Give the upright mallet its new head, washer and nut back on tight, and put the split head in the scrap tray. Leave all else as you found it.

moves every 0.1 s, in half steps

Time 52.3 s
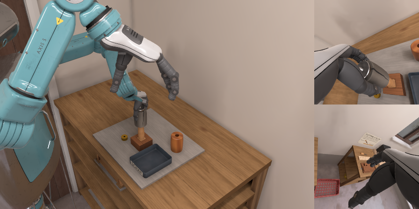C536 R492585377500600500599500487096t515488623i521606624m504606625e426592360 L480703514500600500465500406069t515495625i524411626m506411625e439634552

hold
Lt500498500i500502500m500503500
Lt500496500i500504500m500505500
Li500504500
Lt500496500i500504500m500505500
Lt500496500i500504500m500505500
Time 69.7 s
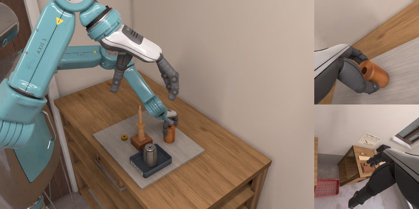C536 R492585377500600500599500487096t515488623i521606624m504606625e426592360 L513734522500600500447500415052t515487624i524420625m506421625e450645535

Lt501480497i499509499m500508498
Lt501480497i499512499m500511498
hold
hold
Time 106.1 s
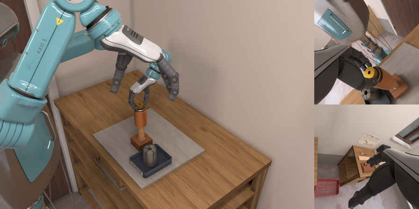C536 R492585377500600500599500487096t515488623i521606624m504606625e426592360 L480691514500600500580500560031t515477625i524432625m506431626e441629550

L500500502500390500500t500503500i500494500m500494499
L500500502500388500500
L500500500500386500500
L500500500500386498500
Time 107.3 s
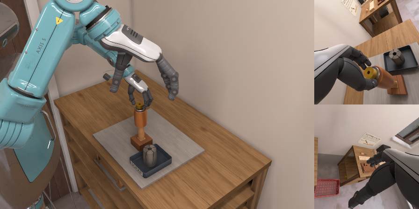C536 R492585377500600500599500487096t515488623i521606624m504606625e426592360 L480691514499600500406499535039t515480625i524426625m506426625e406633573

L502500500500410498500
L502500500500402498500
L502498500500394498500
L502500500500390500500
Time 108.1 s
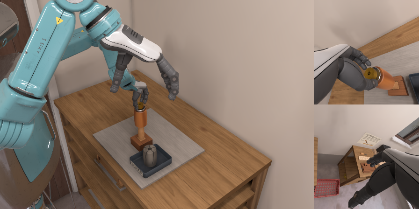C536 R492585377500600500599500487096t515488623i521606624m504606625e426591359 L480691514500600499463499407039t515480625i524426625m506426625e436628555

Re504504504 L500502498500386502500t500493500i500505500m500505500e558466428
L500498500502394500500i500505500e542460437
L500498500502432500500t500495500i500505500m500505500
L500498500500474500500t500500499i500505500m500505500
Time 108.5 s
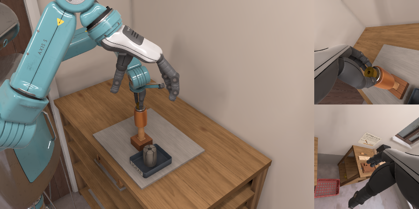C536 R492585377500600500599500487096t515488623i521606624m504606625e427592360 L480691514500600500522500402028t515474625i524431626m506431625e445622543

Li500501500
Lm501502500
Lt501492499i499503499
L502500500500508500500t501486497i499507498m500503498
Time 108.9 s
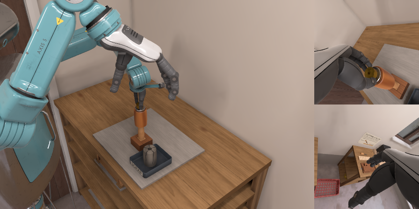C536 R492585377500600500599500487096t515488623i521606624m504606625e427592360 L480691514500600500523500403026t515474624i524433625m507433625e445622543

L502500500500546500500t501489499i499505499m500502499e487492516
L500500500500588500500t501490498i499506499m499504498
L498500500500608500500t501489498i499507499e456490553
L498502502500612500500t500488497i499508498m500505498
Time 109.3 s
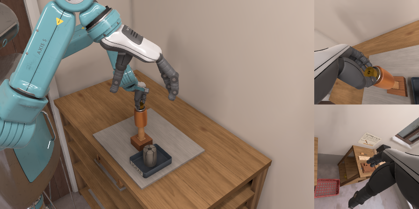C536 R492585377500600500599500487096t515488623i521606624m504606625e427592360 L480691514500600500472500404025t516473624i524433626m506433625e440620549

L500502500500614500500t500486496m500506498
L500500500500614500500t500485496i499509497
L500500500498612500500
L500502500498610500500
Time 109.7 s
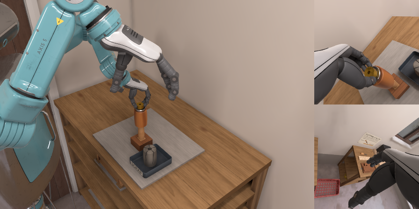C536 R492585377500600500599500487096t515488623i521606624m504606625e427592360 L480691514499600500406499465024t515472624i524433625m506433625e422625565

L500500502500606500500
L500500502500600500500
L502502502500592500500
L502502502500584500500
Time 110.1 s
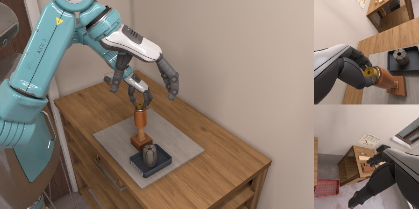C536 R492585377500600500599500487096t515488623i521606624m504606625e427592360 L480691514499600500406499535024t515472624i524433625m506434625e407632573

L500502500498582500500
L500500500498582500500
L502500502500582498500
L502502500500582498500
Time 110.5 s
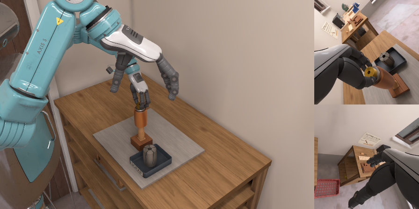C536 R492585377500600500599500487096t515488623i521606624m504606625e427592360 L480691514500600500441500581024t515472624i524433625m506434625e407632573

L500502498500590500500
L500500498500600500500
L500500498500608500500
L500500498500612500500
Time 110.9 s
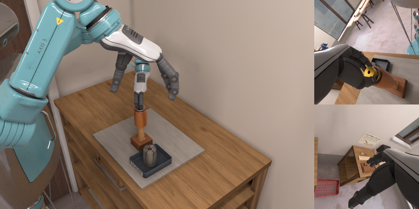C536 R492585377500600500599500487096t515488623i521606624m504606625e427592360 L480691514500600500510500600024t515472624i524433625m506434625e420630567

L500500498500614500500
L500500498500614500500
L500500500500614500500e574496430
L498500500502612500500t500487497i499507499e566488430
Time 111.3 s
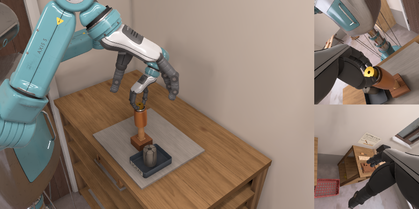C536 R492585377500600500599500487096t515488623i521606624m504606625e427592360 L480691514500600499580501560024t515472624i524433625m506433625e437630554

L498500500502582500500t500495499i499503500m500502500
L500500500502542500500t500501500i500499500m500499500
L500500502502512500500t500501500m500499500
L500500502502492500500t500502500i500498500m500498500
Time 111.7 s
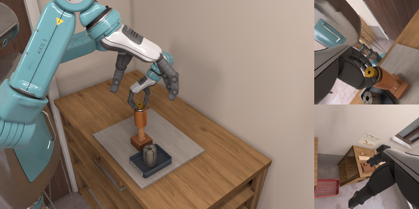C536 R492585377500600500599500487096t515488623i521606624m504606625e427592360 L480691514500600499593500537028t516474624i524432625m506432625e443629547

L498500502502456500500t500502500i500498500m500497500e481494523
L500502500502416500500t500505500i500495500m500495500
L500500500500392500500t500506500
L498500502498386500500t500504500
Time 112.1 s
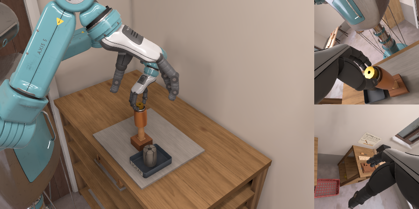C536 R492585377500600500599500487096t515488623i521606624m504606625e427592360 L480691514500600501555500584037t515479624i524427626m506428625e436629555

L498498502498386500500e416502569
L500500500500386500500
L500500498500390498500i499500500
L498500500500394498500
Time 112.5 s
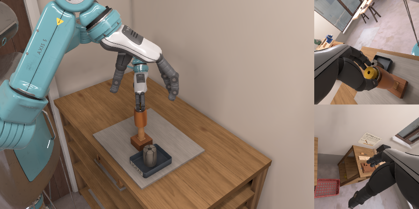C536 R492585377500600500599500487096t515488623i521606624m504606625e427592359 L480692514500600501477499597038t515480624i524427626m506427625e418630568

L500500500500402500500
L500498500498412500500
L500500498498418500500
L500500498500420500500
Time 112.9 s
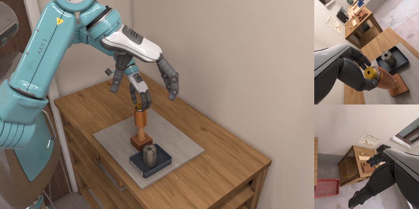C536 R492585377500600500599500487096t515488623i521606624m504606625e427592359 L480692514499600500423499564039t515480624i523427626m506427625e407632573

L500500500500418500500
L500498500500416498500
L502498500500412498500
L504498500500404498500
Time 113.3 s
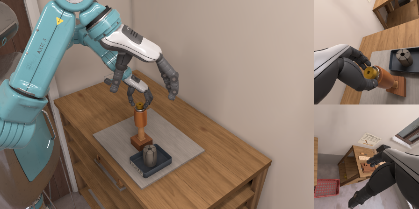C536 R492585377500600500599500487096t515488623i521606624m504606625e427592359 L480691514499600500400499508039t515480624i523427626m506427625e408632573

L504500500500396500500
L502500500500390500500
L500500500500388500500e602482439
L500500500502386500500e600476431
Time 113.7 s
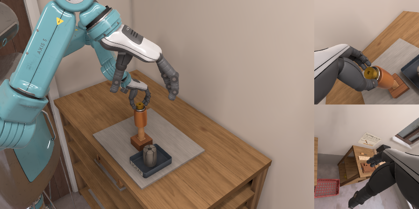C536 R492585377500600500599500487096t515488623i521606624m504606625e427592360 L480692514500600499425499434039t515480624i523427626m506427625e426630564

L502498502502386500500
L500500500502386500500t500498500i500501500m500501500e575482426
Re502500496 L498502498500386502500t500495500i500505500m500505500e563468426
L500500498502388502500t500495500e548462432
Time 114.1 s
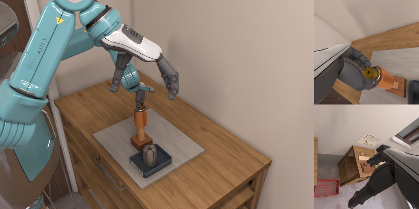C536 R492585377500600500599500487096t515488623i521606624m504606625e427592359 L480692514500600499498499400033t515478624i523429626m506430625e441625549

L500498500502418500500t500495500i500505500m501505500
L502498500500464500500t500496500i500506500m501505500
L500500502500492500500t500496500m500505500e502492494
Lt500501500i500503500m500499500e500492498
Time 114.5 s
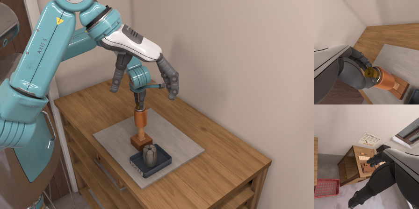C536 R492585378500600500599500487096t515488623i521606624m504606625e427592360 L480691514500600500524500403027t515475625i524434626m507434626e445622543

Lt500494499i500502499m500502499
Lt501488497i499504498m500504498
Lt501483496i499506498m500507498
Lt501486496
Li499507499m499507498
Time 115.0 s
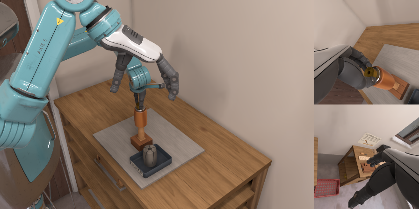C536 R492585377500600500599500487096t515488623i521606624m504606625e427592360 L480691514500600500524500403025t516473624i524434625m507433625e445622543

L500500500500514500500t501486496i499508498
L500500500500556500500
L500500500498594500500
L500500500498610500500t501485496m500507497e454492552
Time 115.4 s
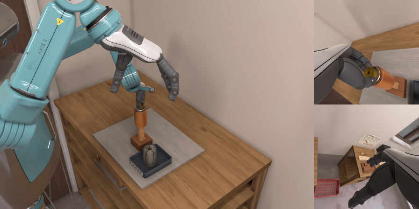C536 R492585377500600500599500487096t515488623i521606624m504606625e427592360 L480691514500600500487500401024t516473624i524434625m506434625e442621547

L500500500500612500500
L500500500500612500500
L498500500500612500500
L498500500500614500500
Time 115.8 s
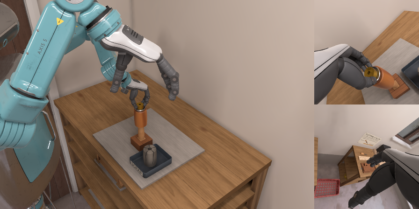C536 R492585377500600500599500487096t515488623i521606624m504606625e427592360 L480691514500600500413500450024t516473624i524434625m506434625e427623562

L500500500500612500500
L500500502500604500500
L500500502498596500500
L500500500498590502500
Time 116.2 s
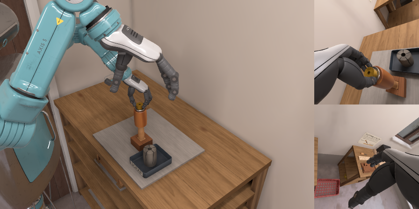C536 R492585377500600500599500487096t515488623i521606624m504606625e427592360 L480691514500600500401500514024t516473624i524434625m506434625e408631572

L500500500500584500500
L502502502500582500500
L502502502500582500500t499484496
L502500502500582500500
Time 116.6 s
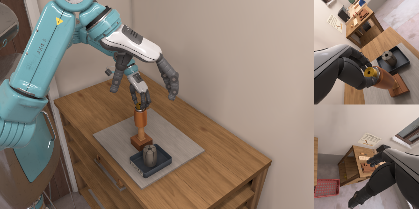C536 R492585377500600500599500487096t515488623i521606624m504606625e427592360 L480692514499600500432499573024t516473624i524434625m506434625e406632573

L500500500500584500500
L500500500500592500500
L500500498500600500500
L500500498500608500500
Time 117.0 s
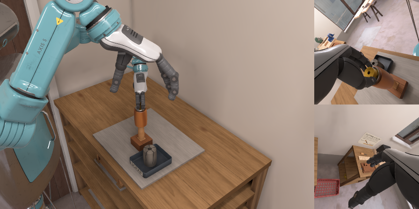C536 R492585377500600500599500487096t515488623i521606624m504606625e427592360 L480691514499600500484499599024t515473624i524434625m506434625e417630569

L500500498500612500500
L500500498498614500500
L500500500500614500500
L500500500500614500500e574492428
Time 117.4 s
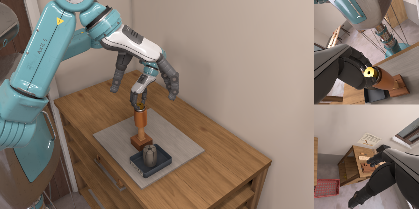C536 R492585377500600500599500487096t515488623i521606624m504606625e427592360 L480692514500600499569501573024t515473624i524434625m506434625e435630556

L500500500502608500500t500488497i499506498m500505498
L500500500502574498500t500496499i500502499m500502499
L500500500502536498500t500501500i500499500m500499500
L500500502502508500500t500501500i500499500m500499500
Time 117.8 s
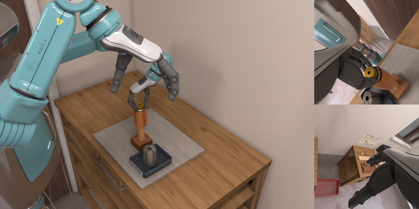C536 R492585377500600500599500487096t515488623i521606624m504606625e427592360 L480692514500600499593500535027t515475624i524433625m506433625e443629547

L500500502502486500500t500502500i500498500m500498500e494494506
L500500500500446500500t500502500i500498500m500498500
L500500500500410500500t500505500i500494500m500494500e454498552
L498500502500392500500i500494500m500495500
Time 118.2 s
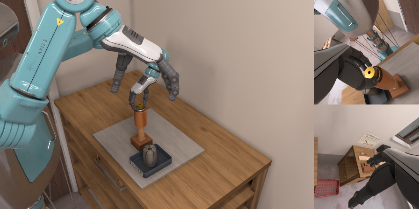C536 R492585377500600500599500487096t515488623i521606624m504606625e427592360 L480692514500600500568500573034t515478624i524429625m506429625e438629553

L500500502500386500500i500496500
L500500500500386500500
L500498500500388498500e412504561
L500498500500390498500m501500500
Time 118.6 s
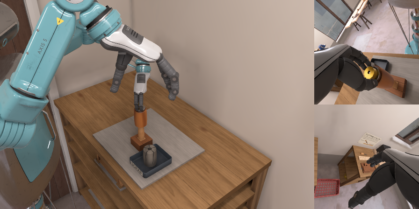C536 R492585377500600500599500487096t515488623i521606624m504606625e427592360 L480691514500600501492499600039t515480624i524426625m506427625e421630566

L500500500500394498500
L498502500498404500500
L500500498498414500500
L500498498498418500500
